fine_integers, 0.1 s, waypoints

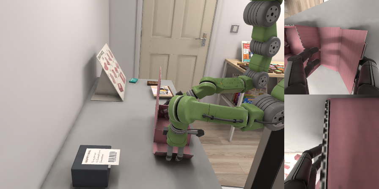R 474 -109 33, 76 -3 -65, 1 100 -3, 4, tips 19 -9 147, 18 11 146, -18 10 146, -18 -10 146. L 453 183 34, -1 -43 -90, 2 90 -43, 68, tips 18 42 147, 18 -42 146, -18 -41 146, -18 41 146. Base. Camera 563 852 543, 3 -92 -40, -100 -6 6
47440,-10934,3254,-10,22769,-371,388,1852,-900,14680,1842,1088,14598,-1842,1017,14619,-1842,-983,14642,45309,18280,3438,-313,-30561,6944,6802,1828,4225,14671,1842,-4177,14641,-1842,-4147,14640,-1842,4147,14633,0,0,0

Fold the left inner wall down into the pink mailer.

47309,-11359,2339,193,22298,-455,0,1864,514,14014,1842,-706,13739,-1842,-825,13683,-1842,1020,13700,45385,17216,5298,-274,-30626,6754,6803,1828,4198,14671,1842,-4248,14623,-1842,-4165,14616,-1842,4182,14635,-2,8,7
